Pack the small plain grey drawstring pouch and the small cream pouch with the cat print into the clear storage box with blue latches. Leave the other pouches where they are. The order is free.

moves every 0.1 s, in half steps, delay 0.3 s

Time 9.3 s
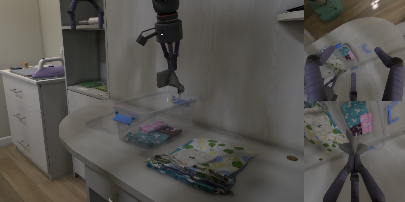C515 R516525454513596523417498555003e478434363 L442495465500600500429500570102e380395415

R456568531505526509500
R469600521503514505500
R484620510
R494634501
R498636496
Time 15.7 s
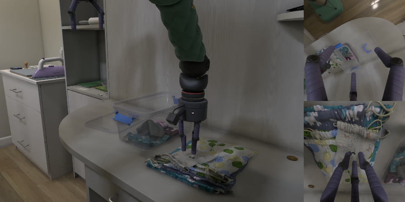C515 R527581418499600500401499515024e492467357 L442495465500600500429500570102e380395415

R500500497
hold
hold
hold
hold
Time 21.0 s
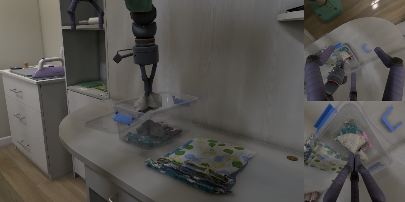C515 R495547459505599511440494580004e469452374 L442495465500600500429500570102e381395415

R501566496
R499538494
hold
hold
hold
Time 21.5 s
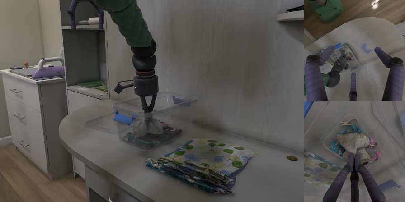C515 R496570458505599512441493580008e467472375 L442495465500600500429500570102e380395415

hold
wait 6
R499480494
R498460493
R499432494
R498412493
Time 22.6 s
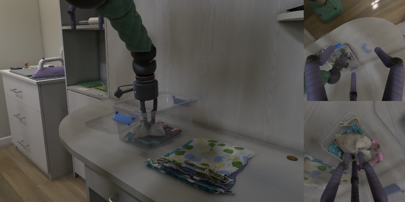C515 R496573458505599512441493580024e467475375 L442495465500600500429500570102e381395415

R498392493
R496382492497500500534
R492376485
R487378479499500502540
R482384472500500500540
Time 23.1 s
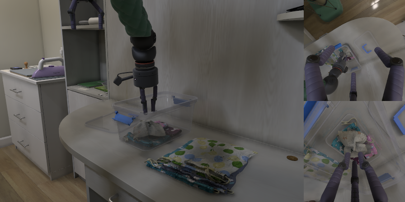C515 R495560458505599513441493580024e469461374 L442495465500600500429500570102e380395415

R480392471500500500540
R482414475500500500540
R488436480499500502540
R493464486499500502538
hold
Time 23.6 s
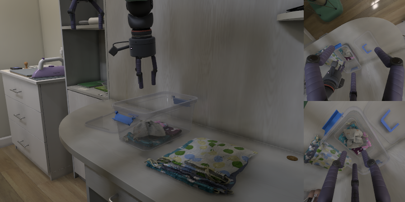C515 R493535454505599512440493580053e469438369 L442495465500600500429500570102e381395415

hold
hold
hold
hold
R500496497
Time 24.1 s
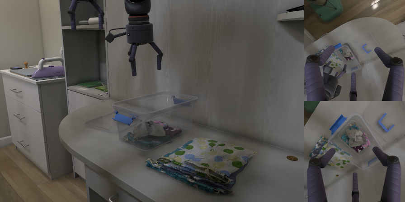C515 R491527452505599512441493580102e469431367 L442495465500600500429500570102e381395415

hold
hold
hold
hold
hold
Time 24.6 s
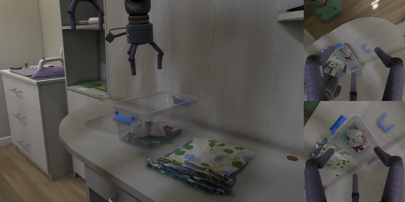C515 R491527452505599512441493580102e469431367 L442495465500600500429500570102e381395415

hold
hold
hold
hold
hold
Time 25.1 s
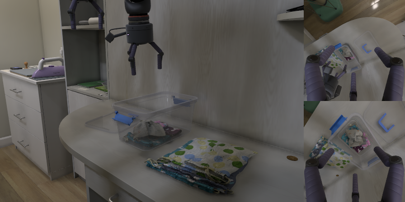C515 R491527452505599512441493580102e469431367 L442495465500600500429500570102e381395415

done
